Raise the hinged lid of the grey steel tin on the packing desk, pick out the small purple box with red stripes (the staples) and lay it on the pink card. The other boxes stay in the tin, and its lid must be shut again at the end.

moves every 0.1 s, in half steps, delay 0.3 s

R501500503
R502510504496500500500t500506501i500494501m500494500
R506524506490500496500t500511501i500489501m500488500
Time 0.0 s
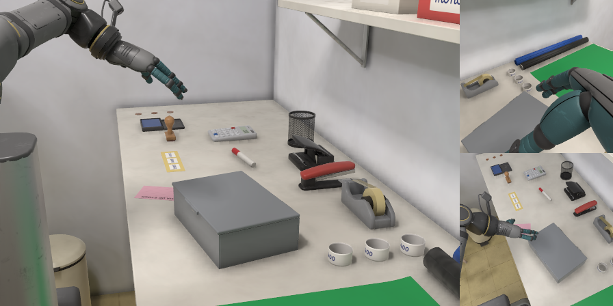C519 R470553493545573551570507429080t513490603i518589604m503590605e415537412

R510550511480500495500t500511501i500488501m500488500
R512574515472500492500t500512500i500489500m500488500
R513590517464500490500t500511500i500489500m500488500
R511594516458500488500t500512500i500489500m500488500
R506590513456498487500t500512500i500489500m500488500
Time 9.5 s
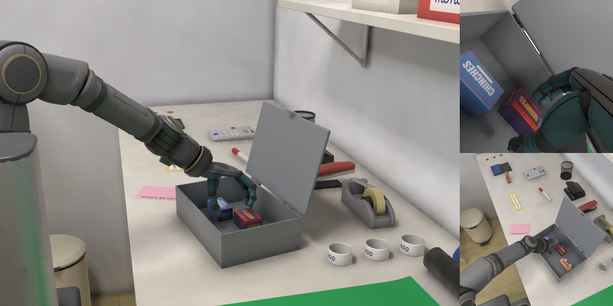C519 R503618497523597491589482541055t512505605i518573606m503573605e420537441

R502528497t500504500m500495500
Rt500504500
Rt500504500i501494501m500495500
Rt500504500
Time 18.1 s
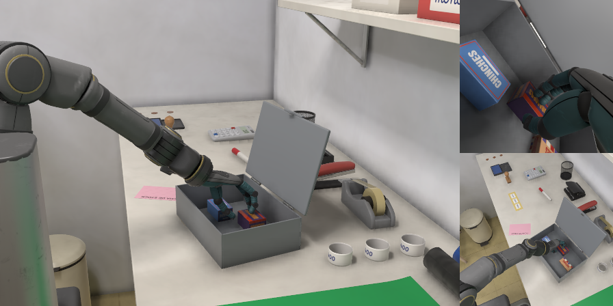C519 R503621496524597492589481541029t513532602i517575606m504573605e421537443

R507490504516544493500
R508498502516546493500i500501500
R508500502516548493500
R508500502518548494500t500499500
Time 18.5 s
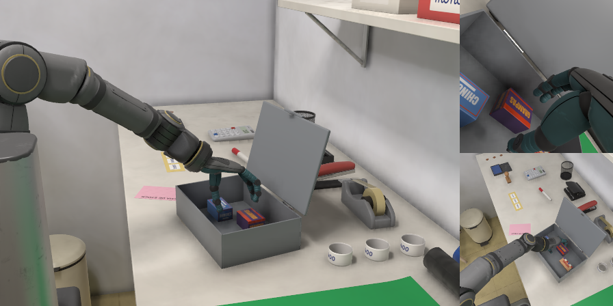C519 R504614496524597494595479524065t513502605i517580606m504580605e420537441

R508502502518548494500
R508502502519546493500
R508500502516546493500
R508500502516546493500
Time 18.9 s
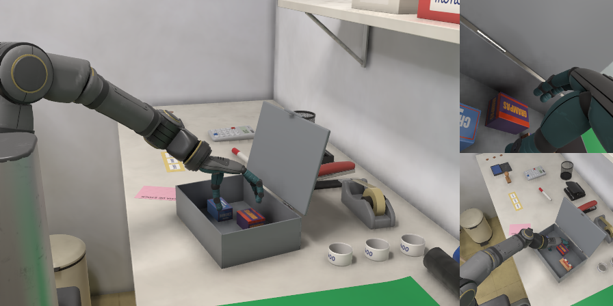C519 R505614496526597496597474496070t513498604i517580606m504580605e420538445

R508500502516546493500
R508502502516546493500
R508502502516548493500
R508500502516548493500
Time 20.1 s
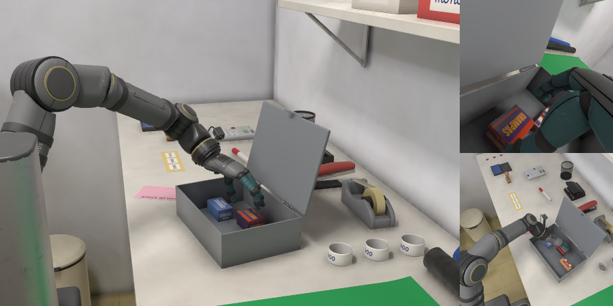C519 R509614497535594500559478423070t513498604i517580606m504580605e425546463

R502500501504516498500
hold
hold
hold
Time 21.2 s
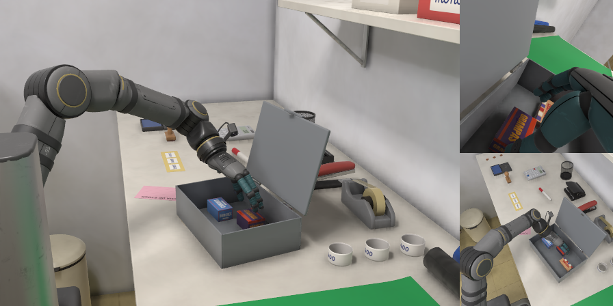C519 R511614497538593499540482410070t513498604i517580606m504580605e428551468

R509536505m500495500
R507524504t500505500i500497500m500495500
Rt500505500i500497500m500495500
Rt500505500i500497500m500495500
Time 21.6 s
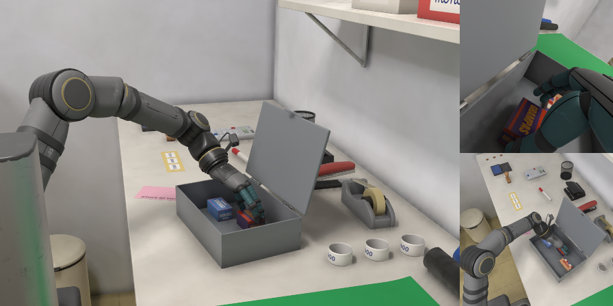C519 R512621498538593499541482410065t513501604i517579606m504578605e429553470

Rt500505500i500497500m500495500
Rt500499500i500497500m499500500
Rt500499500i500497500m500501500
R500492500i500497500
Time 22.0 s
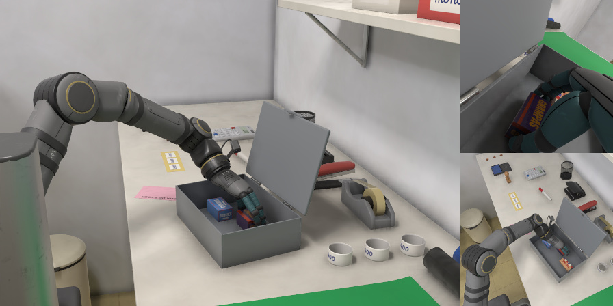C519 R513624498538593499541482411055t513506604i517575606m504572605e430555471

R500480500i500497500
R500458500t500504500i501500500m500499500
R500432500t500509500i500498500m500497500
R499412502t501513500i500495500m500496500
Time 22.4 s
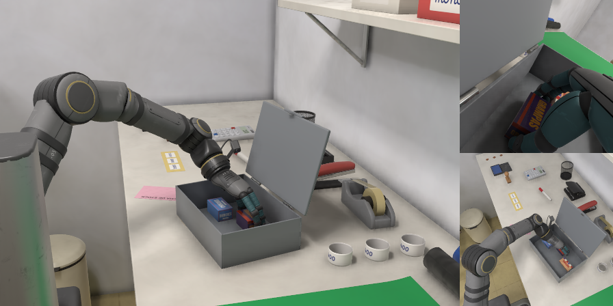C519 R513624498538593499541482411055t513505604i517573606m504573605e430555471

R499404502
R499412502t501511499i500493499m500494499
R500430500t500510499
R500452500500500500500
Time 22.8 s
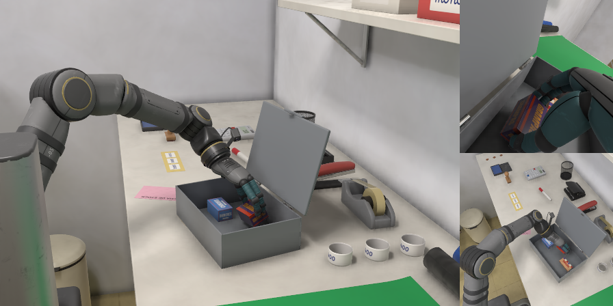C519 R513616498538593499541482411051t513508605i518572606m504572605e429552469

Rt500511499i500494500
hold
hold
hold
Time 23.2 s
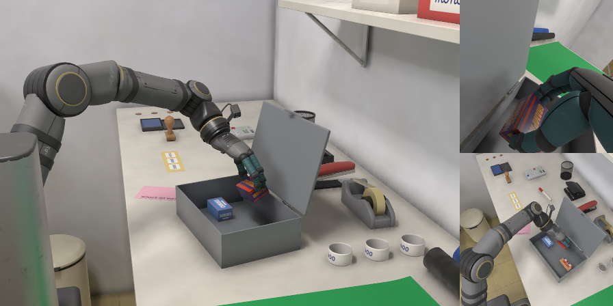C519 R513603498538593499541483411051t513508605i518571605m504572605e429549465

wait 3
R500500500
hold
hold
R492496509499496502500
R481492519498490503500
R464484536494482506500
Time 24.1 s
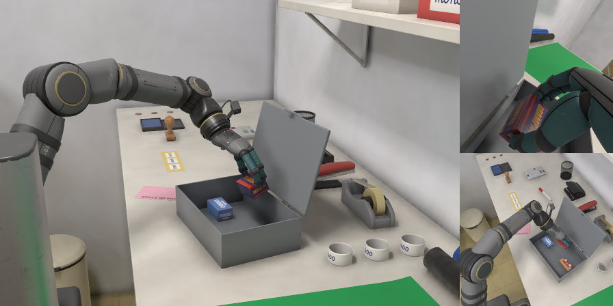C519 R513602498538593499541483411051t513508605i518571605m504572605e429549465

R448480550492474509500
R433476564490466513500
R423474572488462516500
R417478578488460516500
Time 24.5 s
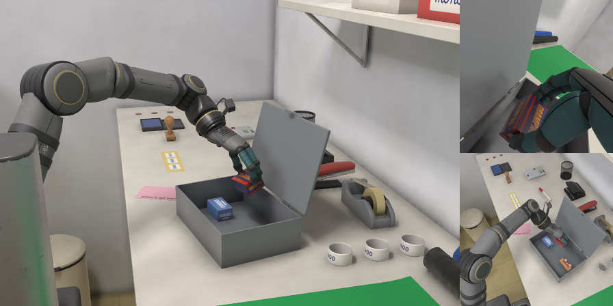C519 R509601502536593500547482414051t513508605i518571605m504572605e428549465

R413484580486460515500
R412492582486460515500
R412498582486460515500
R411500584488462516500
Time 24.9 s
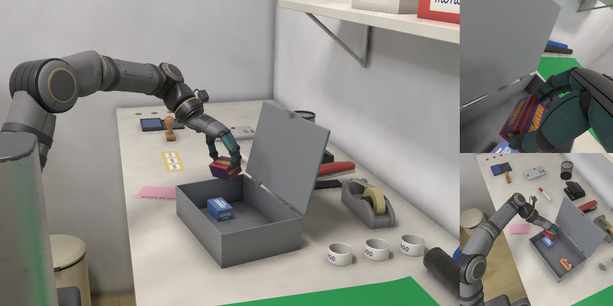C519 R497597513528596501565481427051t513508605i518571605m504572605e424547464

R413502585488462516500
R414502583489462514500
R414508583489462514500
R417520578489462514500
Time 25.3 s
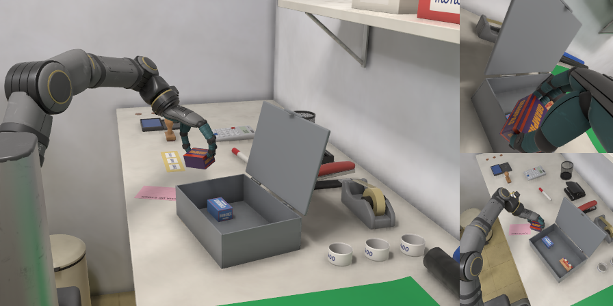C519 R482597527520598499581483444051t513508605i518571605m504572605e421548467

R424536571489464514500
R442558556490468513500
R460576539492474509500
R479588522495482509500e492516516
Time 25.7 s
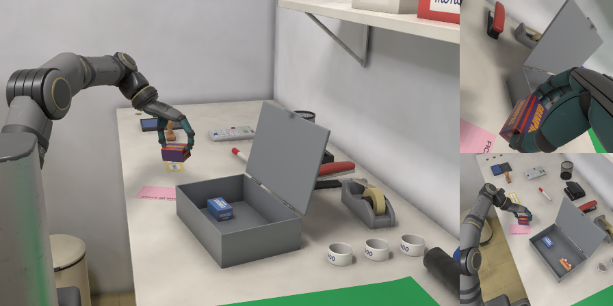C519 R468599540513599495592486464051t513508605i518571605m504572605e419552472

R492590509497488505500
R499576502498492503500
R500558500
R501534498
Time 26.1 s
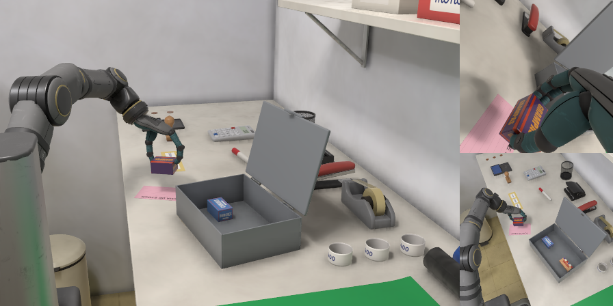C519 R462611546508599492597490478051t513508605i518571605m504572605e417556476

hold
hold
hold
hold
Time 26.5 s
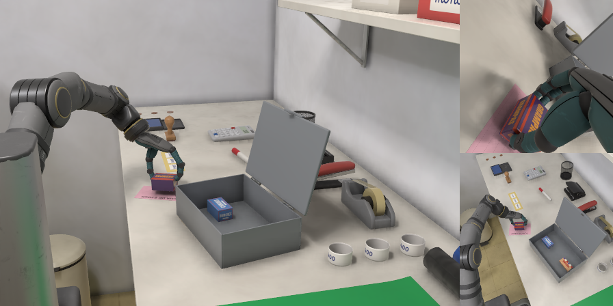C519 R462620546507599492598491481051t513508605i518571605m504572605e417558478

hold
hold
R500496500
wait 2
R500504500
R500510500
R500514500
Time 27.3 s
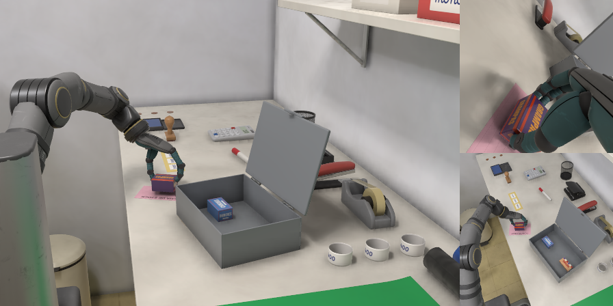C519 R462620546507599492598491481051t513508605i518571605m504572605e417558478

R500514500t501508500i499496500m500496500
R500510500t500503500i500499500m500499500
Rt500499500i500501500m500501500
Rt500499500
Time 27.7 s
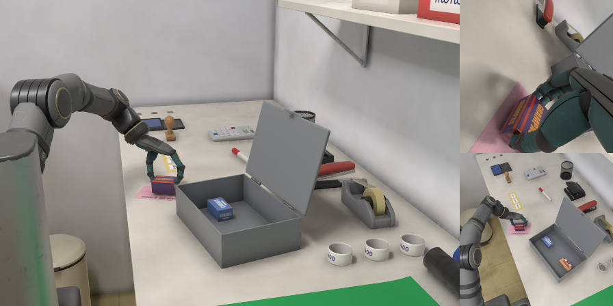C519 R462622546507599492598491481051t513508605i518571605m504572605e417558478

Rt500498500i500502500m500502500
Rt500498500i500503500m500503500
Rt500496500i500504500m500504500
hold
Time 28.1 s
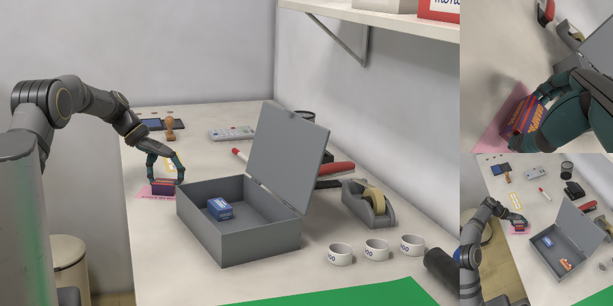C519 R462623546507599492598491481054t513506605i517572605m503573605e417558478

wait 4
R502482501t500497500i500503500m500502500
R503460499
R504424498500498500500m500502500
R510398495t500503500i500497500m500497500
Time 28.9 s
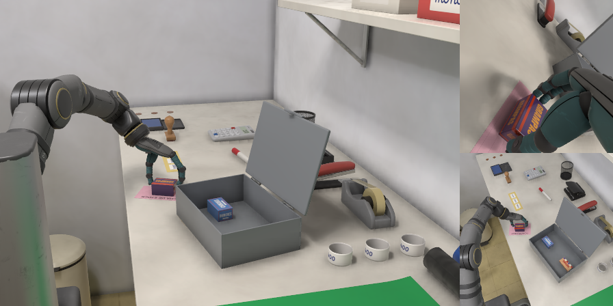C519 R462623546507599492598491481062t513502605i518576605m503577605e417558478

R528386484500494496500t500509500i500491500m500491500
R550388472502490492500t500512500i500488500m500488500
R574400459503484488500t500511500i500488500m500488500
R589410451504482486500t500511500i500488500m500488500
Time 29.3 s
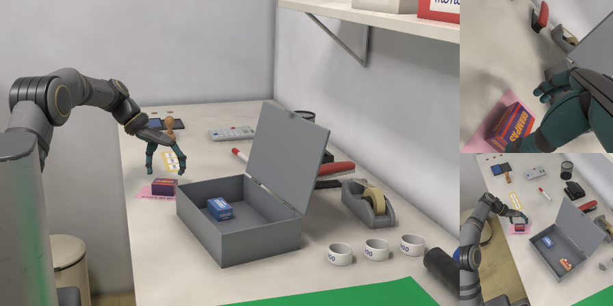C519 R462614546507599492598491481066t513500605i518579605m503578605e417556476

R598418447502480485500t500509500i500495500m500495500
R600422444503480483500t499503500i500495500m500495500
R601424442503478483500t499503500
R601424442503478483500t500503499i500496499
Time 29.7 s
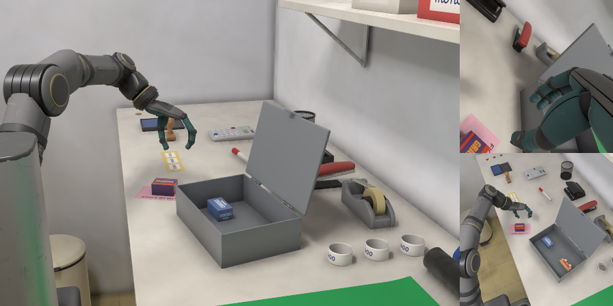C519 R472597541513599494598486488038t513513605i518564605m503564605e419549468

R602424445503478483500t501514497i500490498m500495499
R602424445503480483500t500501500i501500500m500500499
R602424445503480483500i500503501m500501500
R602426445503480483500i500505501
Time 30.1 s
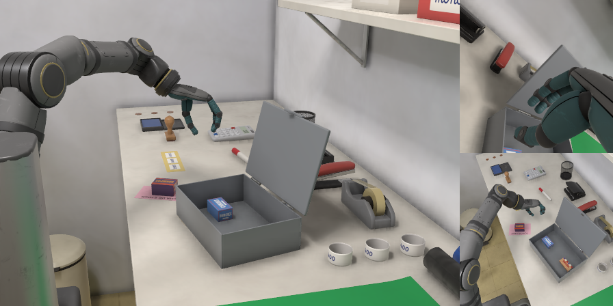C519 R489584532523597498597477500028t513518605i518559605m503559605e421543458

R602432448505478484500
R606442450505480484500t500499500
R607466455505482484500
R605490466504484486500
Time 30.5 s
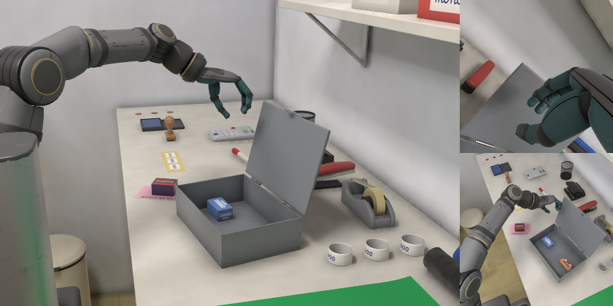C519 R505572523531595503594469510026t513520604i518559605m503559605e423540451

R589510477502488489500
R569516486501492494500
R541514495500496496500
R520508498
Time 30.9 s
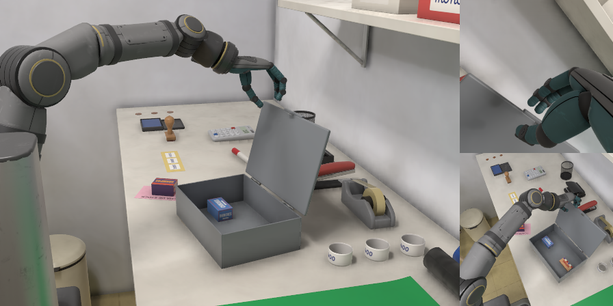C519 R523565515538592509590461519027t512519604i518559605m503559605e427540448

hold
hold
hold
hold
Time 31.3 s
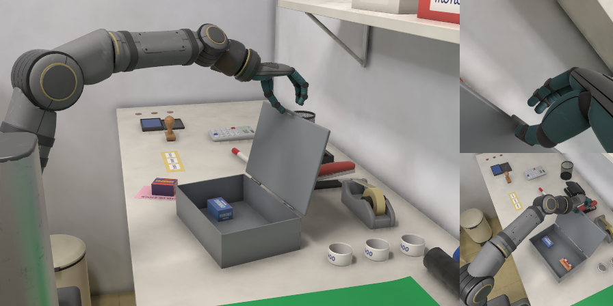C519 R532567513541591510588458522027t512519604i518559605m503559605e431541449

hold
hold
R498500503
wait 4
R496516500
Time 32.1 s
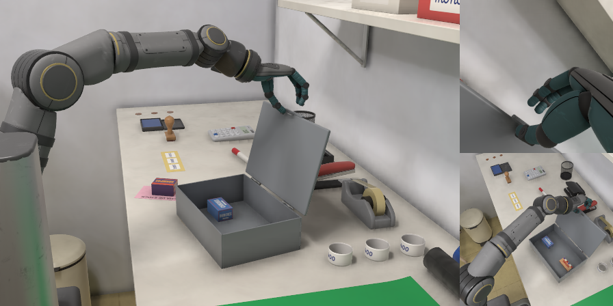C519 R532567513541591510588458522027t512519604i518559605m503559605e431541449

R490530496
R476534490501502498500
R459524482501504494500
R443508474502506489500
R428496468504508486500
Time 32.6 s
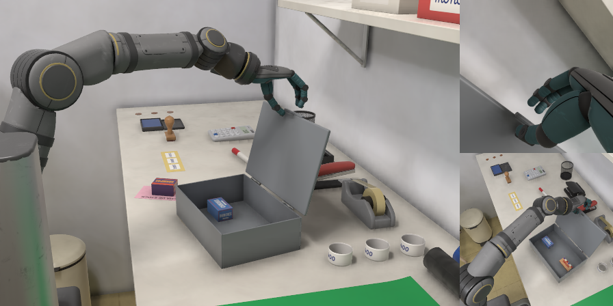C519 R532569513541591510588458522027t512519604i518559605m503559605e430541449

R417494463503512483500
R409496461504514482500
R402504457502516478500m500498500
R398512456504518474500m500499500
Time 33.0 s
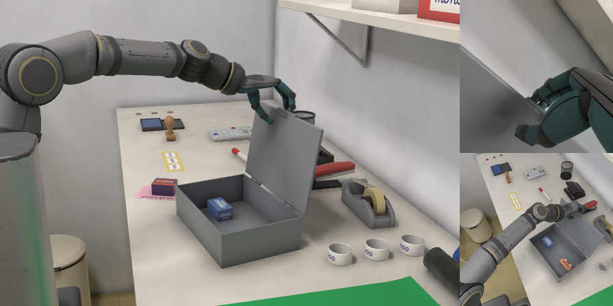C519 R524572510546588510586453520028t512519604i518559605m503560605e423538443

R394530454502518473500
R393548456502518473500
R401570458501518475500
R411586462501518475500
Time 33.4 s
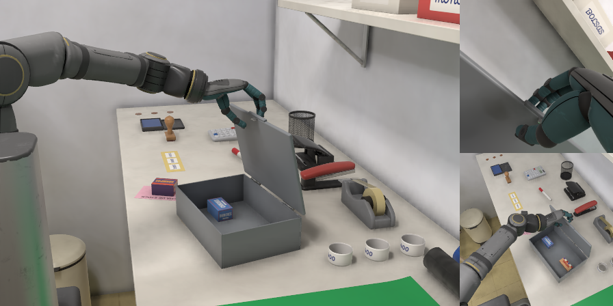C519 R509572503556582508581443512027t512519604i518559605m503559605e415535431

R423602469501518475500t501502500
R434610474499518476500
R449612480499518476500t501503500
R462606486498516480500t501504500
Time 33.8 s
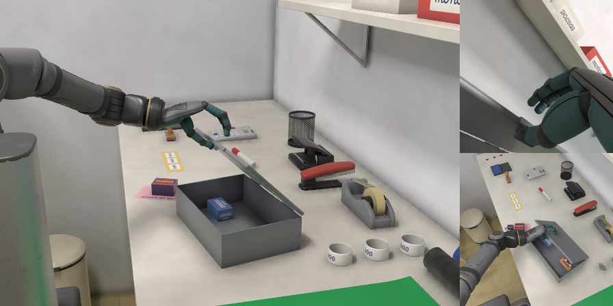C519 R493581495568573503573432503029t512518605i518559605m503559605e412535425

R475588492499512483500t501504499
R486570496498510487500
R492552498t501504499
R496542500499506494500
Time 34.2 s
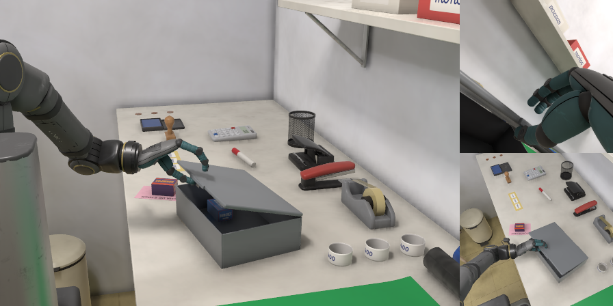C519 R484598491578563497563422497028t513518605i518559605m503559605e414535437

R496536500t500502500
R500534500t499497501
R503528499t499491502
Rt498484504
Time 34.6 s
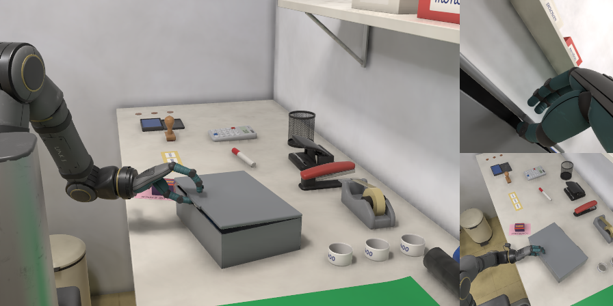C519 R482608491581558493557418495021t514525603i518559605m504559605e417538449

Rt498478505
Rt497474506
Rt497470506i500499500
Rt497467506
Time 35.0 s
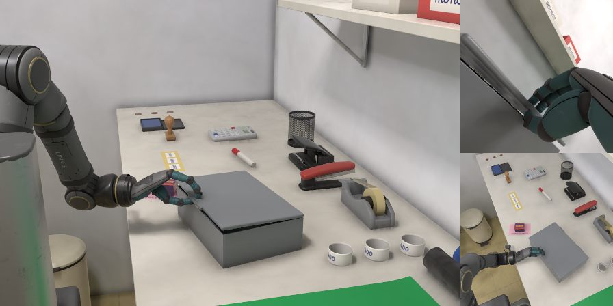C519 R481611491582557493556418494011t515537599i518560605m504560606e417540453

R496508502t497458504i500504500m500503499
R482502503t497448500i500511499m500510499
R466484505t498447496i500514499m500514499
R451452503t500493498i500510500m500510500
R453424504t501513502i500504500
